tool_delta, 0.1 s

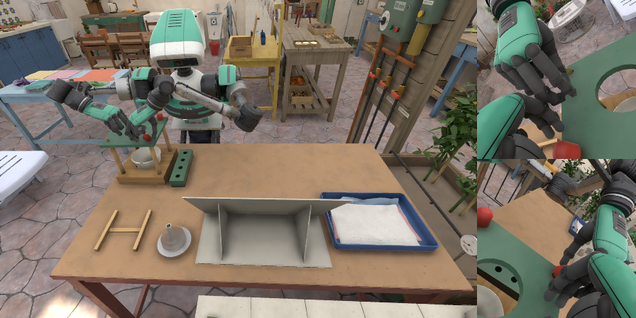R -450 443 721, 20 98 0, 98 -20 -2, 14, tips 14 31 123, 25 60 126, 5 61 125, -10 40 66, -21 39 60. L -365 455 700, -9 100 -2, 95 9 29, 44, tips 15 -17 124, 24 -76 125, 6 -76 125, -10 -41 66, -22 -39 59. Base. Camera 696, -2 63 77, 100 3 0

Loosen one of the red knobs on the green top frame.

R518492482503501496531t501487501i499516500m502525496r500500500l500500500 L501500500500500500501t500501500i500500500m500500500r500500500l501500499 B500500500
